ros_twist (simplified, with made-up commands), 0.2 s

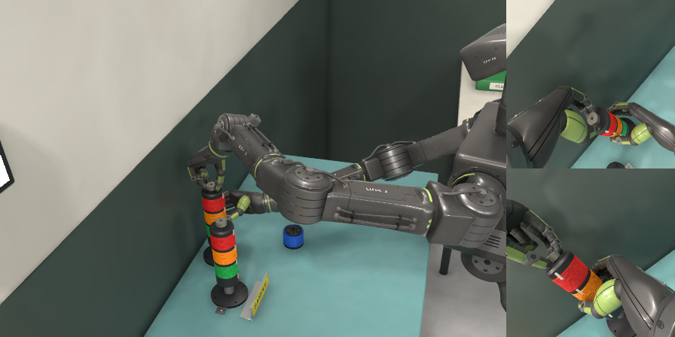R 665 218 937, 34 92 -20, 94 -34 0, 50, tips 15 15 124, 21 78 125, 4 80 126, -12 79 122, -28 88 110. L 665 219 1039, -1 1 -100, -100 8 1, 17, tips 16 -30 124, 23 -63 125, 5 -61 124, -10 -40 61, -21 -40 55. Base. Camera -76 1110 1798, 48 -70 -53, -85 -53 -6

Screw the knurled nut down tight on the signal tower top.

right_twist: {linear: {x: 0.000, y: 0.000, z: 0.000}, angular: {x: 0.00, y: 0.00, z: 0.00}}
right_gripper: {position: 0.035}
right_thumb: {thumb_x: 0.000, thumb_y: 0.000, thumb_z: 0.000}
right_index: {index_x: 0.000, index_y: 0.000, index_z: 0.000}
right_middle: {middle_x: 0.000, middle_y: 0.000, middle_z: 0.000}
right_ring: {ring_x: 0.000, ring_y: 0.000, ring_z: 0.000}
right_little: {little_x: 0.000, little_y: 0.000, little_z: 0.000}
left_twist: {linear: {x: -0.003, y: -0.005, z: 0.003}, angular: {x: 0.00, y: 0.00, z: -1.58}}
left_gripper: {position: 0.002}
left_thumb: {thumb_x: -0.006, thumb_y: 0.016, thumb_z: 0.012}
left_index: {index_x: 0.000, index_y: 0.000, index_z: 0.000}
left_middle: {middle_x: 0.004, middle_y: -0.006, middle_z: 0.004}
left_ring: {ring_x: 0.000, ring_y: 0.000, ring_z: -0.007}
left_little: {little_x: -0.002, little_y: 0.001, little_z: -0.008}
cmd_vel: {linear: {x: 0.000, y: 0.000}, angular: {z: 0.00}}
